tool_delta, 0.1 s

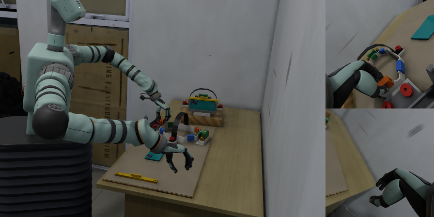R 95 528 1012, 30 95 7, 92 -31 22, 27, tips 12 20 105, 18 59 105, 3 59 105. L 40 607 1700, 2 100 -5, -92 4 40, 12, tips 13 -25 104, 17 -49 105, 3 -50 105. Base. Camera 685, 2 30 95, 100 -6 0

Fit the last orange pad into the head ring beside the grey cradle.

R500500500500500500501t500500500i500499500m500500500 L500500507500500500488t502486496i500509497m500503499
